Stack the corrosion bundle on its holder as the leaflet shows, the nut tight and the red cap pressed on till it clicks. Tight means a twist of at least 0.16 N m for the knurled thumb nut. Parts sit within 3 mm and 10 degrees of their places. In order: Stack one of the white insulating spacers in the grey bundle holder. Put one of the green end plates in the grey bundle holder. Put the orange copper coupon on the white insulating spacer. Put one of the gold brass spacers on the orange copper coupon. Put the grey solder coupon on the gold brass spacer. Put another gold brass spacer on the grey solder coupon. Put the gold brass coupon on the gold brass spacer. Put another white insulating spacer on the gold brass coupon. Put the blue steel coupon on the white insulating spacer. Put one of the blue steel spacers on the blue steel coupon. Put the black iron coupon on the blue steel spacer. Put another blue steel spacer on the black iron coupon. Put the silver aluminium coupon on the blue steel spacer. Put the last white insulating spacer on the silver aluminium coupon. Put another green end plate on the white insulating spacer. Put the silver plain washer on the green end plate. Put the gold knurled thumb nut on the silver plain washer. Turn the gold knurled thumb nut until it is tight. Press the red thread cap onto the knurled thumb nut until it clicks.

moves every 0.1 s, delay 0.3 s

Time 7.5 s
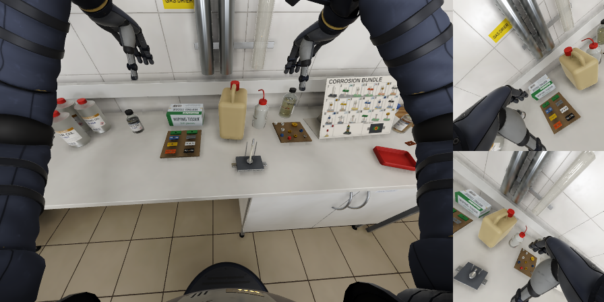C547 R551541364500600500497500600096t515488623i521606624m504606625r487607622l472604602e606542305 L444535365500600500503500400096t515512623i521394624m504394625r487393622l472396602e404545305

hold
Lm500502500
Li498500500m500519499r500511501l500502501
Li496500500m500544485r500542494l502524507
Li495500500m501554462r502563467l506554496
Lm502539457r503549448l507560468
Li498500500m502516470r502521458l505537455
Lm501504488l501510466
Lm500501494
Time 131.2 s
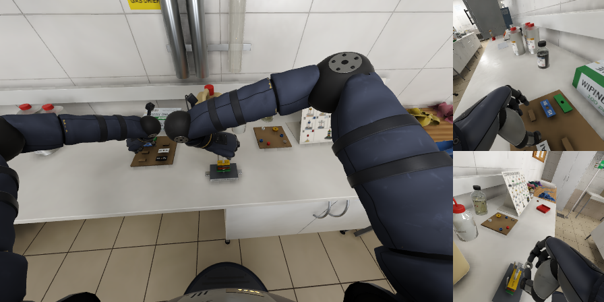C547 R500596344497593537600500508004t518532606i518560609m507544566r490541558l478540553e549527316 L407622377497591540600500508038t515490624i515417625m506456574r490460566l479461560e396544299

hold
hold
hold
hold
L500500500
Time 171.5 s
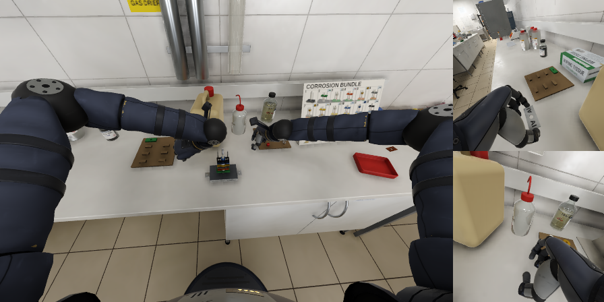C547 R532623380463593505513500599016t517525606i517569608m506543574r490540566l479539560e603544307 L466608354497591541600500508030t515485624i514424625m507455566r490458558l479460552e425535313

hold
Lt499493500i502507500
hold
hold
hold
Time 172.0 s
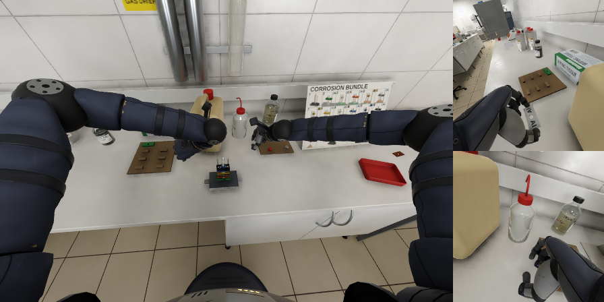C547 R533625380463593504513501599016t517525606i517569608m506543574r490540566l479539560e603544305 L465609353497592540600500508030t515485624i514424625m507455566r490458558l479460552e425535310

hold
hold
hold
Lt502493499i500506499
hold
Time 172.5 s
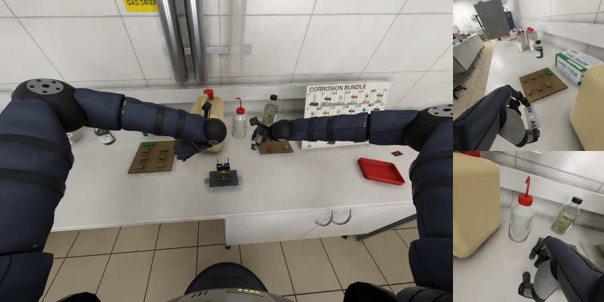C547 R533624380463593505513500599016t517525606i517569608m506543574r490540566l479539560e603544306 L465608353497591540600500508030t514485625i516424626m507455566r490458558l479460552e425535312

R502501504 L502499498e503496500
R507501509 L505497492e507488499
R514501515 L511492483e511484499
R521502524e499505501 L518488474e517479498
R527504532e497510503 L525485469e523477498
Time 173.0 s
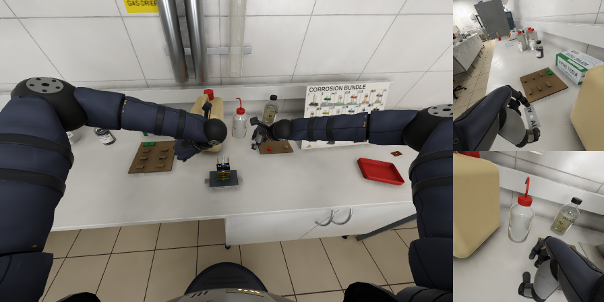C547 R534624382463593505513500599016t517525606i517569608m506543574r490540566l479539560e603544307 L467608352497591541600500508030t515485624i515424626m507455566r490458558l479460552e426533312

R531506537e493510505 L530484467e526483499
R532506539e489513507 L535483469e515493501
R531507540 L538485473e530501503
R527508537 L539488483
R523510532 L537491495
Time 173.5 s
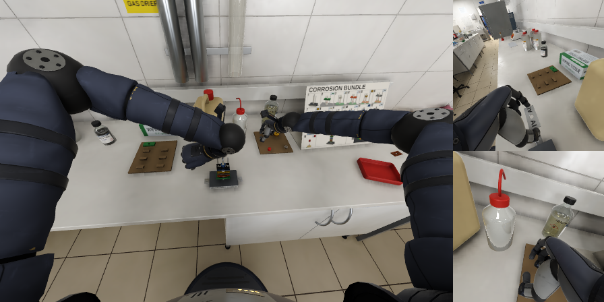C547 R546626397463593504513500599016t517525606i517569608m506543574r490540566l479539560e601547309 L478601338497591541600500508030t515485624i515424626m507455566r490458558l479460552e435524312

R517512523 L530495503e522512503
R509511514 L520498506e513515504
R502508507 L509499505e505511503
R499504502 L503499502e502504501
hold
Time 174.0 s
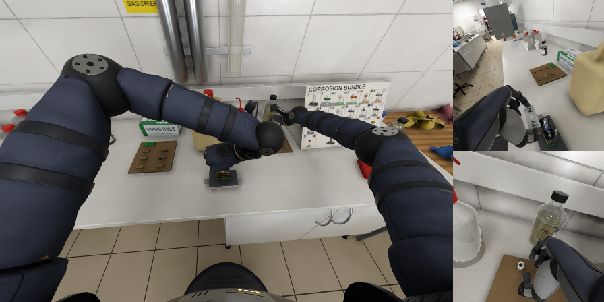C547 R558631414462593504513500599016t517525606i517569608m506543574r490540566l479539560e592561313 L497595333496591540600501508030t515485624i515424626m507455566r490458558l479460552e450526313

hold
hold
hold
hold
hold
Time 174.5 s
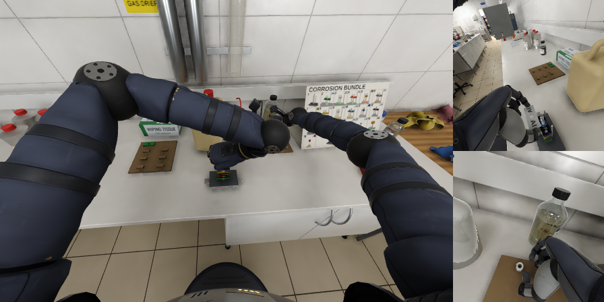C547 R559633415463593505513500599016t517525606i517569608m506543574r490540566l479539560e589564314 L499595334496591541600500508030t515485624i515424626m507455566r490458558l479460552e453529314

hold
L500500506500499497500
L499500512500499493500e491494499
L498501512501499492500e490490498
L498501509501499493500e491492498
L499501506501500494500e491496499
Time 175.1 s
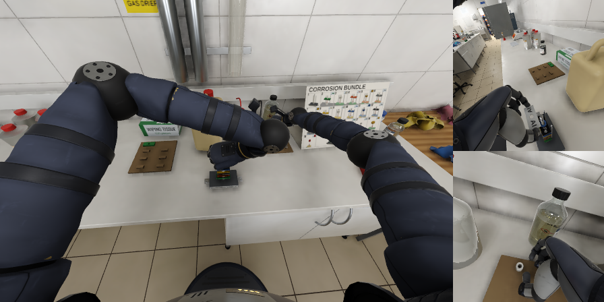C547 R559633415463593505513500599016t517525606i517569608m506543574r490540566l479539560e589564314 L499595335498591541600499508030t515485624i515424626m507455566r490458558l479460552e452529314

L500501503500500496500
L500501501500500498500
hold
hold
Lt502494500i500507499
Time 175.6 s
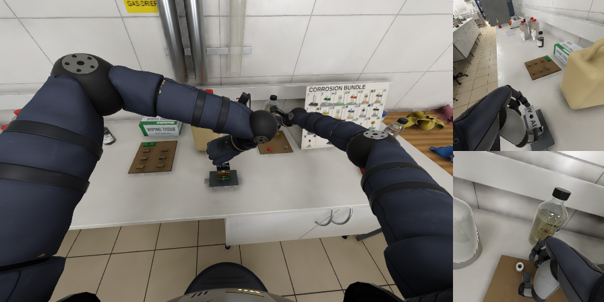C547 R559633415463593505513500599016t517525606i517569608m506543574r490540566l479539560e589564314 L499596339508591542599487509030t515485624i515424626m507455566r490458558l479460552e447526313

hold
hold
R495502501
R490504502 L499501500
R488506502 L499503500t499493499
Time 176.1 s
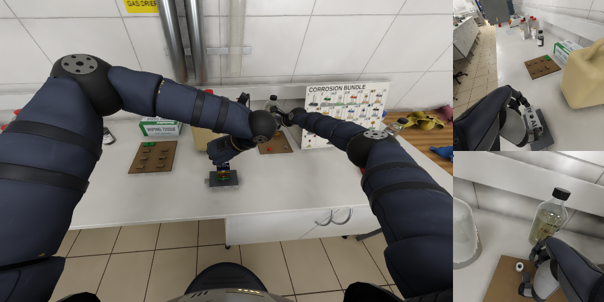C547 R559633415463593505513500599016t517525606i517569608m506543574r490540566l479539560e589564314 L499596339509590542599486509030t517485625i515424626m507455566r490458558l479460552e447526313

R491507502 L499504500
R495509501 L500505500
R499510501 L500506500
R500509500 L500507499
R500505500t500504500i500496500 L500509499
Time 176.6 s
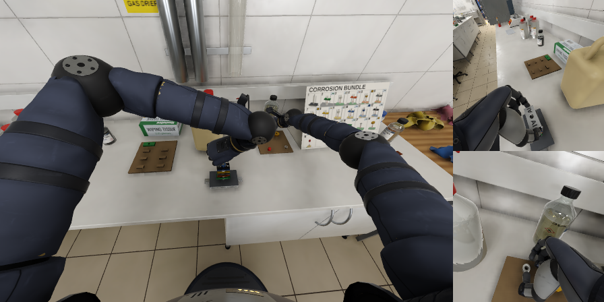C547 R555635416463593505513500599016t517525606i517569608m506543574r490540566l479539560e585566315 L499597339509590542599486509030t516485625i515424625m507455566r490458558l479460552e447527314

R500502500t500505500i500495500 L500511500
R500501500i501495500 L500513500
Ri501495500 L500513499500500501500
Rt501501500i501495500 L500512499500500503500
Rt500502500i500495500 L502511500499500507500e511517502
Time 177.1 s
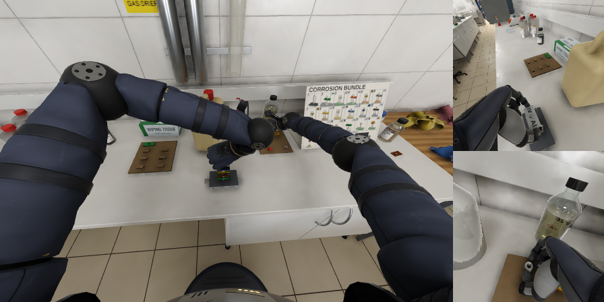C547 R554639416463593505513500599011t517528606i517566608m506543574r490540566l479539560e583569315 L498602339509590542599486509030t516485624i515424625m507455566r490458558l479460552e448529314

Rt500503500i500495500 L502510500499500510500e514524503
Rt500501499i500498499l500500499 L502507500499500508500e512518502
Rt500502498i500497497m500500497r500500497l501500498 L501504500500500504500t500495499i501505499e507510501
Rl501500497 L500502500500500502500t500498500i500502500e502507501
Rt500503499i501496499m500500497r500500497 Lt500501500i500499500
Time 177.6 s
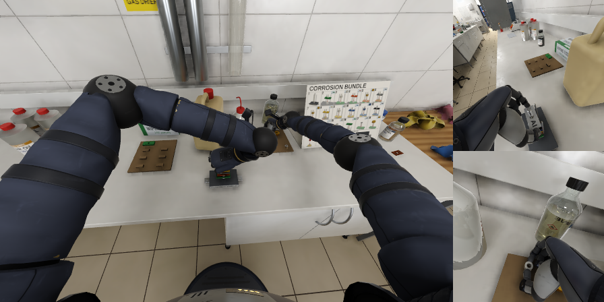C547 R554637416463593505513500599005t517531607i518559609m506543574r490540566l479539560e584568315 L499607339499591540600497509030t516485624i515424625m507455566r490458558l479460552e453537316

Rm500500497r500501498l500501498 L500500500t500502500i500498500
Rr500501498 Lt500503500i500497500
Rl500501499 Lt500504500i500496500
Lt500503500i500495500m500501504r500501503l500500503
Lm500501505r500501505l500501503
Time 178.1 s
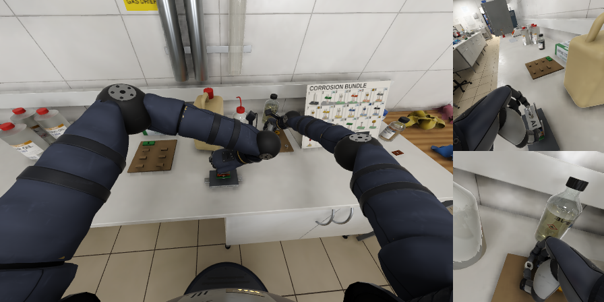C547 R555637416463593505513500599005t518532606i518560608m506544570r490540562l479539556e584568315 L499608339496591540600500509033t516487624i515423625m507455566r490458558l479460552e454539316

Lm500500506r500500504
Lt499500500m500500504r500499503l500500502
Lm500500503r500500502l500500502
Lr500500502
Ll500500502
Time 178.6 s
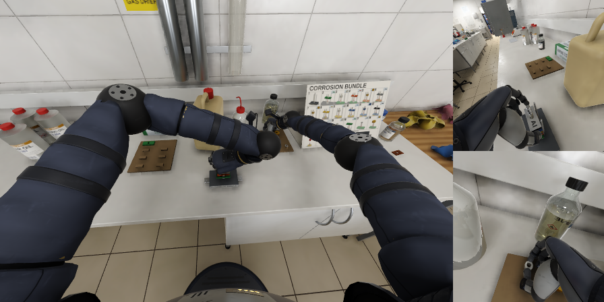C547 R554637416463593505513500599004t518532607i518560609m506544569r490541561l479540555e584568315 L499608339496591540600500509038t516490624i515417625m507456571r490459563l478460555e454539316

Lr500501501
Lr500501501
L500500498l501500501
R500496500 L500499492e498505501
R499490499 L500498484i500499500e495511502
R495480493500502500500 L494498475l500501501e492510502
R491475486500505499500 L487498471i500499500e491496500
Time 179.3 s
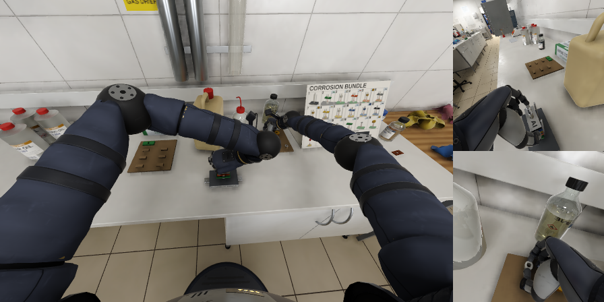C547 R554637416463593505513500599004t518532607i518560609m506544569r490541561l479540555e584568315 L499608339496591540600500509039t515490624i515417625m507456574r490460566l478460559e454539316

R489475480500508499500 L479500476e488482498
R487479475499510500500e514459495 L473502485e484478497
R486481474499511501500i500495497r500501499l500500499e515471492 L470504491e482477496
R483480471499514501500m500500499e516480491 L463506500e477475494
R480478466500517501500r500501498e513482492 L455506510e466482493
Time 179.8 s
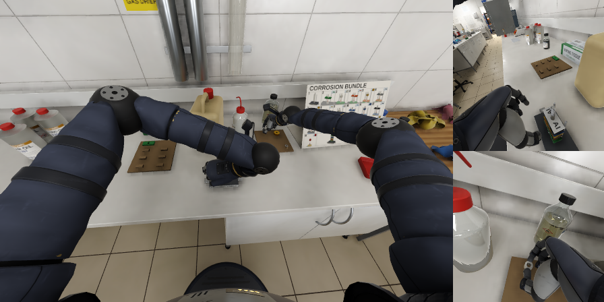C547 R551628411464593508519499598004t518532607i518560609m506544569r490541561l479540555e591553314 L494607327496591541600500509039t515490624i515416625m507456574r490460566l479461560e449538316

R479477465500518500500i501494497m500501498l500500499 L451506519
R478478466500519500500 L450507525
R478480467499519500500r500500499l500501499 L452507530
R480483468499519500500 L455506532
R481484468499519500500 L456505533e461506488
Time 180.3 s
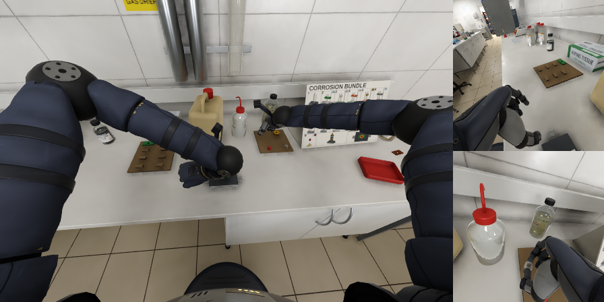C547 R542616395467593517545500589004t518532607i518560608m506544567r490542559l478540554e597540310 L472610330496591540600500509039t515490624i515416625m507456574r490460566l479461560e433529313

R481484468499519500500 L457505534500500500500
R479484468499519500500 L457506535499500500500
R478485468499519500500 L457506536
R478486468499519500500 L458506536e476513490
R477487467499519500500e465486507 L458506535e478517491
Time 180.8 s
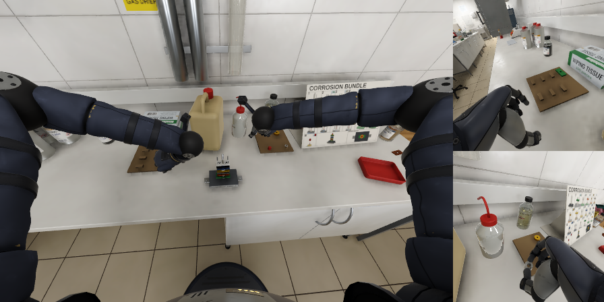C547 R532606377474592528574500568005t518532607i518559608m506544566r490542559l478541553e592533311 L447614347497592540600499509039t515490624i515416625m507456574r490460566l479461560e412530307

R474487465498519500500e460485506 L458506536e481521492
R472488463498519499500 L458507536e486518494
R469490461499519500500 L458509536e493515498
R466493459499518500500e454495503 L460509536
R466497462498515500500e452492499 L465510533
